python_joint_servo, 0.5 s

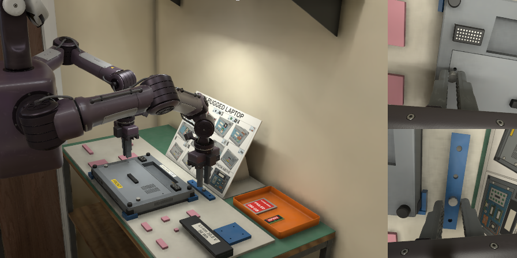R joints 100 2 -128 58 -62 27 -137, 601 -63 834, 0 0 -100, 96 27 0, 23. L joints 104 51 -115 116 -74 2 -18, 422 217 863, 0 0 -100, 16 -99 0, 11. Torso joints 683. Base. Camera -70 -1274 1564, 43 83 -36, 89 -46 1
right.servo_j([1.739, 0.039, -2.234, 1.007, -1.074, 0.475, -2.384])
right.gripper.move(0.023)
left.servo_j([1.820, 0.894, -1.999, 2.017, -1.292, 0.035, -0.316])
left.gripper.move(0.011)
torso.move(0.683)
base.move(0.000, 0.000, 0.000)

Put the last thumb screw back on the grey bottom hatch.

right.servo_j([1.741, 0.044, -2.235, 1.011, -1.073, 0.474, -2.385])
left.servo_j([1.818, 0.882, -1.996, 2.010, -1.293, 0.037, -0.315])
left.gripper.move(0.000)
